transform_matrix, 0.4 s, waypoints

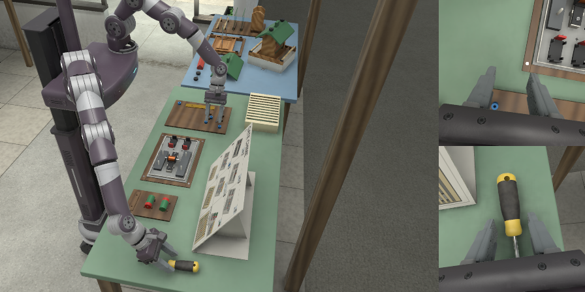R 491 -616 31, 63 4 -78, 6 -100 0, 48. L 503 55 114, 0 -42 -91, -100 -1 0, 48. Base. Camera 701 -1195 1074, -10 74 -66, 98 17 5
right matrix: 0.777 0.057 0.626 0.491 0.044 -0.998 0.036 -0.616 0.627 0.000 -0.779 0.031; gripper: 0.048
left matrix: 0.010 -1.000 0.002 0.503 -0.906 -0.010 -0.423 0.055 0.423 0.002 -0.906 0.114; gripper: 0.048
base: 0.000 0.000 0.000

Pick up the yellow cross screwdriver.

right matrix: 0.776 0.055 0.629 0.498 0.044 -0.998 0.033 -0.616 0.629 0.002 -0.777 0.022
left matrix: 0.011 -1.000 0.002 0.503 -0.906 -0.010 -0.424 0.054 0.424 0.003 -0.906 0.114
